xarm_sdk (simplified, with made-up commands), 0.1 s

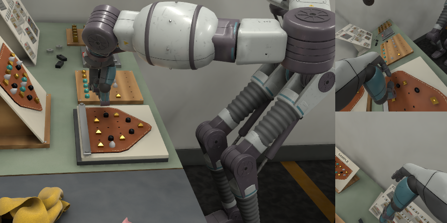R 772 -186 1200, 0 0 -100, 100 0 0, 119, tips 21 -14 152, 30 130 154, 6 130 155. L 689 249 837, 1 5 -100, 10 99 5, 7, tips 24 -37 133, 26 -77 135, 9 -54 86. Camera 1036 1355 1357, -40 -82 -42, -91 41 8
right.set_servo_cartesian([772.5, -186.0, 1200.3, 179.8, 0.1, 90.0])
right.set_gripper_position(850)
right.move_thumb(21.3, -13.6, 151.9)
right.move_index(29.9, 129.6, 153.6)
right.move_middle(5.7, 130.2, 154.5)
left.set_servo_cartesian([688.9, 249.2, 837.4, 177.2, 0.4, 174.2])
left.set_gripper_position(53)
left.move_thumb(23.6, -37.4, 132.6)
left.move_index(26.3, -76.7, 135.3)
left.move_middle(9.0, -53.7, 85.9)

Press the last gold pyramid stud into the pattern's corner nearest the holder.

right.set_servo_cartesian([772.8, -186.3, 1200.0, 179.8, 0.1, 90.0])
left.set_servo_cartesian([656.2, 202.1, 839.9, 177.4, 0.4, 174.1])
left.set_gripper_position(55)
left.move_thumb(23.6, -38.0, 133.7)
left.move_index(26.2, -77.6, 135.3)
left.move_middle(9.0, -54.1, 91.0)
